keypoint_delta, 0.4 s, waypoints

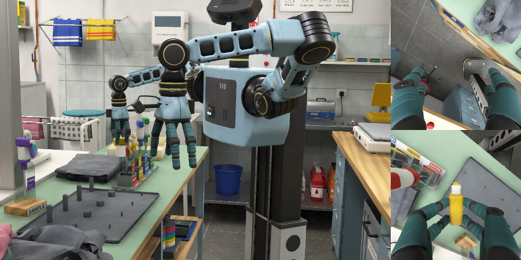R -290 367 1957, 4 100 0, 41 -2 -91, 17, tips 19 -16 130, 19 18 131, -19 17 131, -19 -17 131. L -46 236 1070, 0 100 0, -43 0 90, 112, tips 19 66 131, 19 -66 131, -19 -66 131, -19 66 131. Base. Camera 599, 0 16 99, 100 -2 0

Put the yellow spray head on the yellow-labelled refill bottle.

R526421528505499489516498539t500519492i500470485m500471485r500530485 L500500500500500499500500499 B500500500
